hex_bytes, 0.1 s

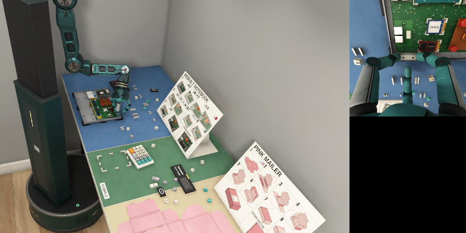R -164 1111 1435, 0 100 0, 11 0 99, 34, tips 0 -27 153, 25 15 152, -18 10 150. Base. Camera 1139, 8 61 79, 99 -14 0

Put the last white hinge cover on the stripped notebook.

800800800800800800DE9800800800800800800800800800800800800
